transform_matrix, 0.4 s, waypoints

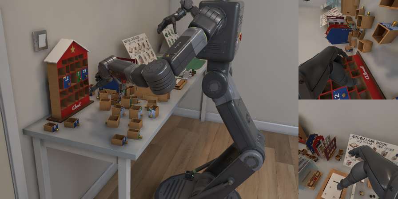R 382 -460 338, 0 50 -86, 100 0 0, 96, tips 15 -12 123, 21 106 124, 4 106 125, -13 107 122, -28 104 102. L 507 245 140, 71 2 -70, -1 100 2, 51, tips 15 -2 124, 15 -92 125, 7 -43 74, -10 -40 66, -22 -39 60. Base. Camera -179 1388 587, 32 -88 -35, -94 -35 3
right matrix: -0.002 1.000 -0.002 0.382 0.865 0.003 0.502 -0.460 0.502 -0.001 -0.865 0.338; gripper: 0.096; thumb: 0.015 -0.012 0.123; index: 0.021 0.106 0.124; middle: 0.004 0.106 0.125; ring: -0.013 0.107 0.122; little: -0.028 0.104 0.102
left matrix: -0.703 -0.009 0.712 0.507 0.004 1.000 0.017 0.245 -0.712 0.015 -0.702 0.140; gripper: 0.051; thumb: 0.015 -0.002 0.124; index: 0.015 -0.092 0.125; middle: 0.007 -0.043 0.074; ring: -0.010 -0.040 0.066; little: -0.022 -0.039 0.060
base: 0.000 0.000 0.000

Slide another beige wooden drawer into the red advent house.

right matrix: -0.001 1.000 -0.003 0.382 0.865 0.003 0.501 -0.460 0.501 -0.002 -0.865 0.338
left matrix: -0.703 -0.045 0.709 0.366 -0.027 0.999 0.036 0.204 -0.710 0.006 -0.704 0.106
